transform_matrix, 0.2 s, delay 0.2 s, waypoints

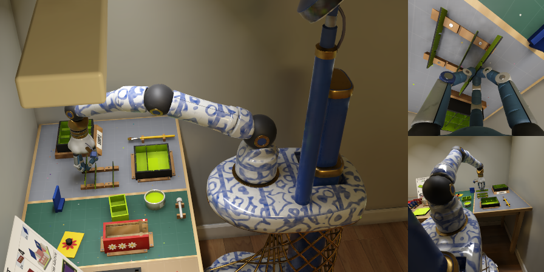R 646 -173 60, 0 0 -100, 100 0 0, 0, tips 0 -9 146, 5 5 145, -5 5 146. Base. Camera 423 1366 1331, -11 -79 -60, -99 13 1
matrix: -0.005 1.000 0.003 0.646 1.000 0.005 -0.004 -0.173 -0.004 0.003 -1.000 0.060; gripper: 0.000; thumb: 0.000 -0.009 0.146; index: 0.005 0.005 0.145; middle: -0.005 0.005 0.146
base: 0.000 0.000 0.000

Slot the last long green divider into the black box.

matrix: 0.003 1.000 0.002 0.525 1.000 -0.003 -0.004 -0.199 -0.004 0.002 -1.000 0.083; gripper: 0.019; thumb: 0.000 0.013 0.134; index: -0.017 -0.010 0.127; middle: 0.017 -0.011 0.127
